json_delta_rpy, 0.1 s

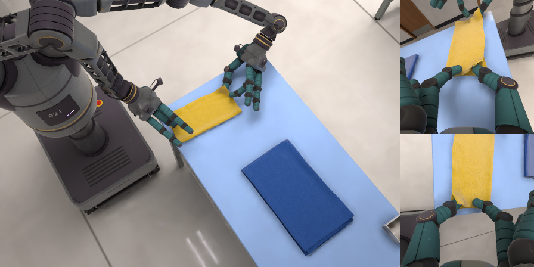R 386 390 824, 38 43 -82, 91 0 42, 29, tips 0 -29 232, 37 164 207, 0 27 235, -37 164 207. L 414 692 825, 21 -82 -54, -93 0 -37, 29, tips 0 30 232, 37 -164 206, 0 -27 234, -37 -159 211. Camera 1093 176 2396, -34 17 -93, 54 84 -5

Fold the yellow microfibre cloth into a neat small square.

{"right": {"position": {"x": -0.9, "y": -0.1, "z": 1.1}, "grip": 0.18, "thumb": {"thumb_x": 0.0, "thumb_y": -1.8, "thumb_z": 0.0}, "middle": {"middle_x": 0.0, "middle_y": 1.4, "middle_z": 0.0}}, "left": {"position": {"x": -0.7, "y": 1.8, "z": 0.2}, "grip": 0.18, "thumb": {"thumb_x": 0.0, "thumb_y": 1.3, "thumb_z": 0.0}, "middle": {"middle_x": 0.0, "middle_y": -1.4, "middle_z": 0.0}}}
